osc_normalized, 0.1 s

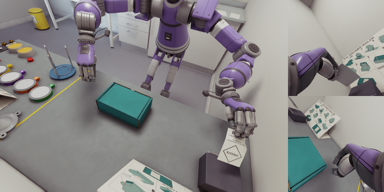R 681 -135 977, 9 5 -99, 87 48 10, 15, tips 15 32 124, 21 61 125, 4 62 125, -13 63 122. L 670 464 987, 83 30 -48, -45 -16 -88, 0, tips 15 -40 123, 20 -51 125, 4 -52 125, -12 -48 121. Base. Camera 1008 248 1378, -63 -25 -74, -44 89 8

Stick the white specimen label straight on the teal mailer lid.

[0.000, 0.000, 0.000, 0.000, 0.000, 0.000, 0.69, 0.000, 0.000, 0.000, 0.000, 0.000, 0.000, 0.000, 0.000, 0.000, 0.000, 0.000, 0.000, -0.011, -0.146, 0.007, 0.000, 0.000, -0.014, 1.00, -0.008, 0.005, 0.007, 0.002, 0.007, 0.002, 0.000, 0.000, 0.000, 0.000, 0.000, 0.000, 0.000, 0.000, 0.000]
